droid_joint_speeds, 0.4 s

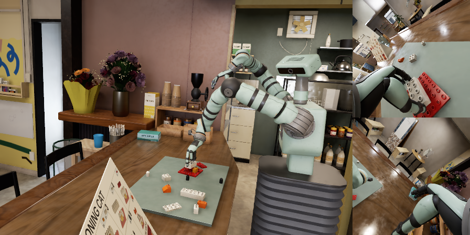R joints 132 65 -81 108 -114 105 -141, 420 -105 421, 0 0 -100, 100 0 0, 81, tips 13 -10 103, 18 89 104, 3 90 105. L joints 118 29 -136 93 125 -80 172, 496 188 61, 0 0 -100, -20 -98 0, 39, tips 11 -5 105, 14 -74 106, 6 -38 52. Torso joints 312. Base. Camera 216 1400 526, 29 -94 -19, -95 -31 6

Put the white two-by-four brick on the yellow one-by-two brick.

[0.00, 0.00, 0.00, 0.00, 0.00, 0.00, 0.00, 0.00, 0.000, 0.000, 0.000, 0.000, 0.000, 0.000, 0.000, 0.000, 0.000, -0.05, -0.01, -0.01, -0.03, -0.06, 0.03, -0.02, 0.71, 0.000, 0.000, 0.000, 0.000, 0.000, 0.000, 0.000, 0.000, 0.000, 0.000, 0.000, 0.000, 0.000]
